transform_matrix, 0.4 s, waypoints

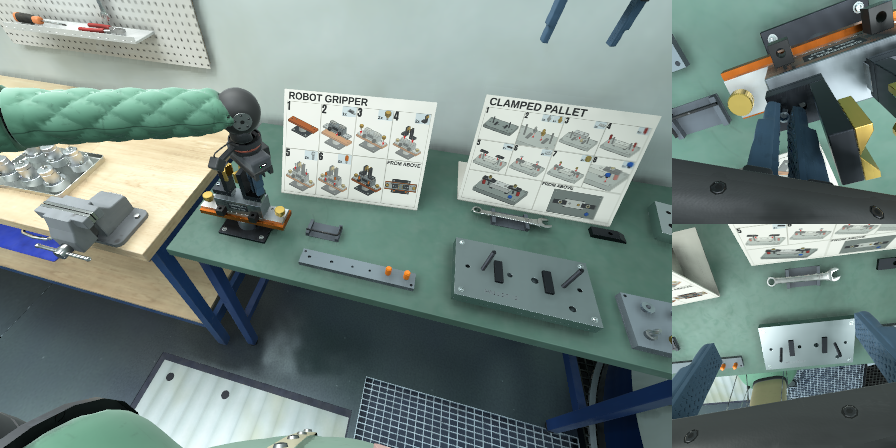R 860 -349 1328, 0 0 -100, 0 -100 0, 110. L 677 289 1016, 0 0 -100, 63 78 0, 8. Base. Head 8 49. Camera 142 12 1556, 64 10 -76, 15 -99 0
right matrix: 1.000 0.000 -0.002 0.860 0.000 -1.000 -0.001 -0.349 -0.002 0.001 -1.000 1.328; gripper: 0.110
left matrix: -0.775 0.632 -0.002 0.677 0.632 0.775 0.005 0.289 0.004 0.003 -1.000 1.016; gripper: 0.008
base: 0.000 0.000 0.000
head: 0.148 0.861

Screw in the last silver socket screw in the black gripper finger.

right matrix: 1.000 0.000 -0.001 0.860 0.000 -1.000 -0.001 -0.350 -0.001 0.001 -1.000 1.328
left matrix: -0.750 0.661 -0.004 0.677 0.661 0.750 0.003 0.289 0.005 0.000 -1.000 1.016; gripper: 0.000
base: 0.000 0.000 -0.001
head: 0.148 0.860
